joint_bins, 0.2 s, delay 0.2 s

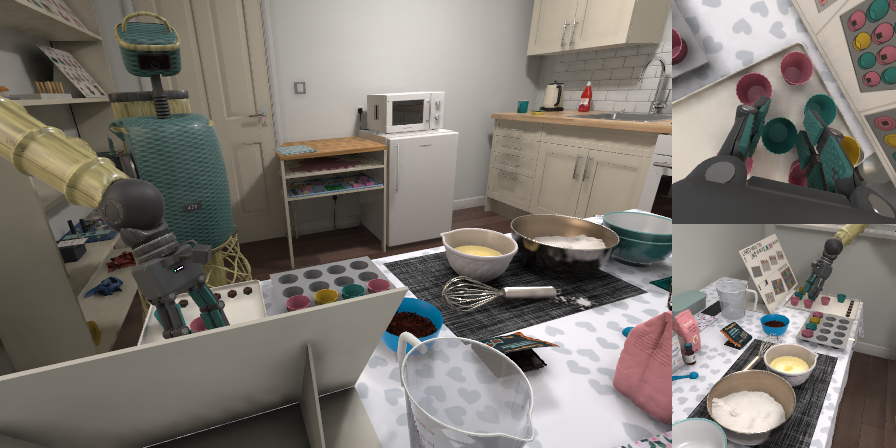R joints 133 28 34 97 -60 -36 19, 871 -154 61, 37 19 -91, 45 -89 0, 46. Torso joints 399. Base. Camera 1374 -229 424, -77 53 -37, 58 81 -5

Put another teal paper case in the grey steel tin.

130 118 131 126 133 127 134 100 128 128 128 128
